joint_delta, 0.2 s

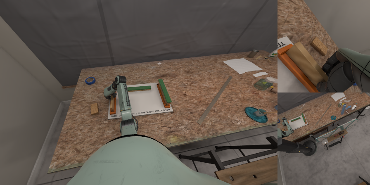R joints -5 31 83 35 -97 -85, 681 164 883, 27 -2 -96, -7 100 -4, 17, tips 19 35 149, 27 71 150, 5 70 150, -17 68 146. Torso joints 628. Base. Head -8 50. Camera 106 -11 1604, 63 -9 -77, -14 -99 0

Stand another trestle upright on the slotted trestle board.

R500500500500500500507t500496500i500506500m500505500r500505500 B500500500 E500499
